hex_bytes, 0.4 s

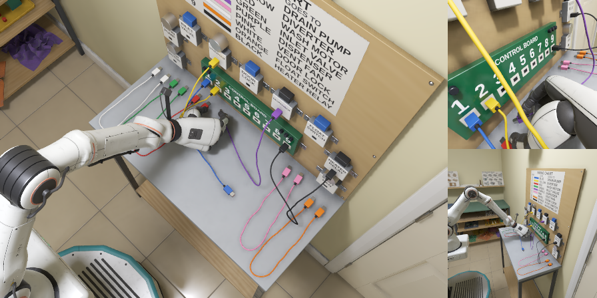R -55 1326 674, 15 71 69, 95 10 -31, 18, tips 21 39 177, 25 94 178, 5 62 106, -14 57 94, -30 56 84. Base. Camera 1368, -1 92 38, 100 1 0

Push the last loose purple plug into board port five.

7E281280E800800800DD78008008008128068007EC8007FE800800800800800800800800800
